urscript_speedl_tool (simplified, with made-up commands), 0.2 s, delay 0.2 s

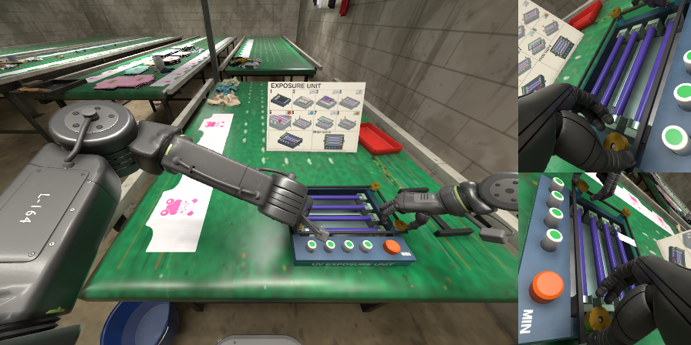R 356 404 248, 0 100 0, -82 0 58, 37, tips 6 11 104, 20 60 105, 5 60 105, -8 34 55, -18 33 50. L 104 403 256, 0 100 0, -58 0 -82, 37, tips 21 -11 105, 20 -60 105, 5 -60 105, -8 -34 55, -18 -33 50. Base. Head 0 42. Camera 475, 0 67 74, 100 0 0

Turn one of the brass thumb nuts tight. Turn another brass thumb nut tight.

right: speedl(in_tool([-0.076, -0.039, 0.002, 0.00, 0.00, 0.00]), a=5)
right: rq_move(163)
right: set_thumb([-0.005, -0.005, 0.001])
right: set_index([0.000, 0.000, 0.000])
right: set_middle([0.000, 0.000, 0.000])
right: set_ring([0.000, 0.000, 0.000])
right: set_little([0.000, 0.000, 0.000])
left: speedl(in_tool([0.075, 0.038, -0.001, 0.00, 0.00, 0.00]), a=5)
left: rq_move(167)
left: set_thumb([0.000, 0.000, 0.000])
left: set_index([0.000, 0.000, 0.000])
left: set_middle([0.000, 0.000, 0.000])
left: set_ring([0.000, 0.000, 0.000])
left: set_little([0.000, 0.000, 0.000])
set_base([0.000, 0.001, 0.00])
set_head([0.00, 0.00])
